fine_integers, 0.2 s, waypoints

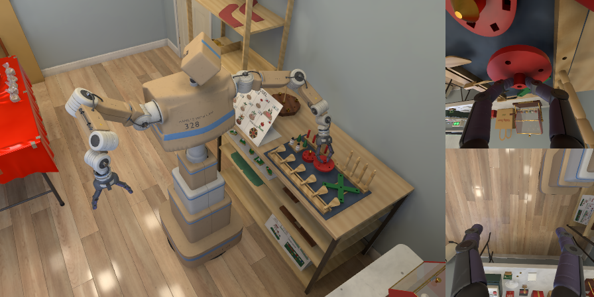R 288 -520 345, 0 0 -100, 0 100 0, 126, tips 0 -74 146, 0 74 147. L 428 590 83, 50 -17 -85, 31 95 0, 14, tips 0 16 145, 0 -15 146. Base. Camera 1149 -550 1417, -59 37 -72, 52 85 2
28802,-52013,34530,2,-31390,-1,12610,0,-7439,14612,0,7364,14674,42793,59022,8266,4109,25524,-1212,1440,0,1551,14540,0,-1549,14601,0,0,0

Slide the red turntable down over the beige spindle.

28737,-52006,34548,1,-31398,-5,12610,0,-7436,14613,0,7360,14675,38609,60189,12138,1609,25765,-505,0,0,5,13842,0,679,13566,-2,-1,2
